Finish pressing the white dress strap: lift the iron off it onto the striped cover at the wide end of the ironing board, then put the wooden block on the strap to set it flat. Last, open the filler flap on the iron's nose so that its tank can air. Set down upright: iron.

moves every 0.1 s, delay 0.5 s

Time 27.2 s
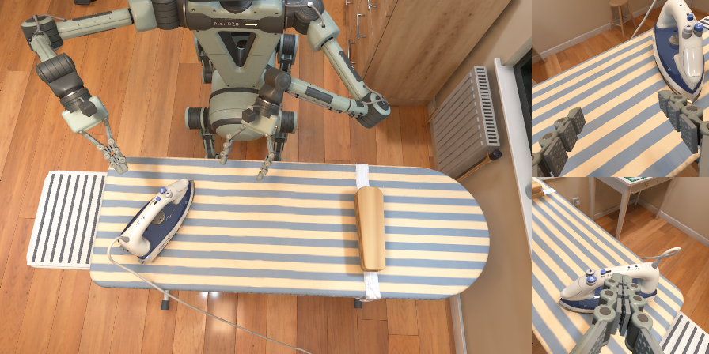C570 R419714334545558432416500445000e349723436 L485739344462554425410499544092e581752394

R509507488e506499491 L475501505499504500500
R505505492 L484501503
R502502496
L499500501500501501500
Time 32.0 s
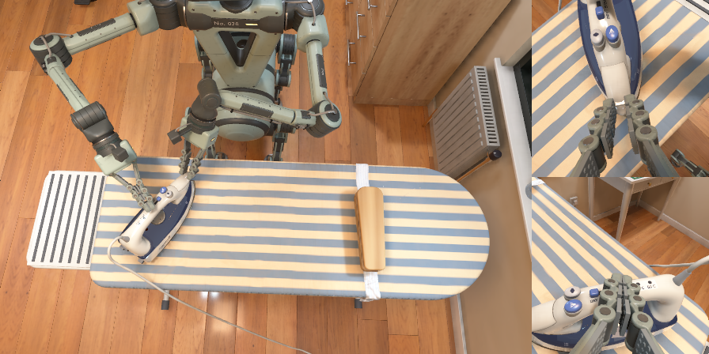C570 R430734318546556431417500445000e354728425 L451745345470584456418500557013e542740380

hold
L499501500500500500512
hold
hold
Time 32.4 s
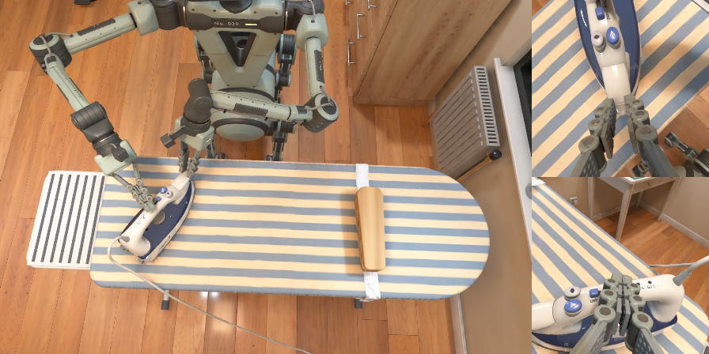C570 R430734318546556431417500445000e354728425 L451743345475590464418500557013e539731380

hold
hold
hold
L500501500499500501500
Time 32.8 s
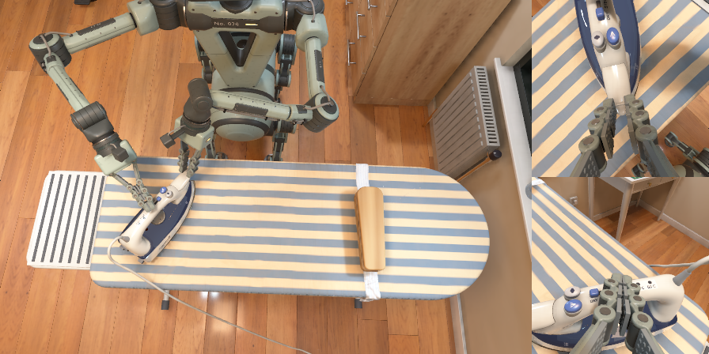C570 R430734318546556431417500445000e354727425 L451742345475590464418500557012e539731380

L504500505494500504500
L509499510488500508500
L511498513486500510500
L509498513487500509500
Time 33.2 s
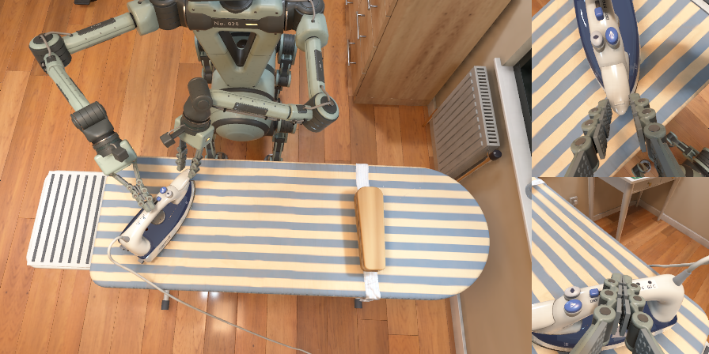C570 R430734318546556431417500445000e354727425 L451742345475590464418500557025e539731380

L505499508492500506500
hold
hold
hold
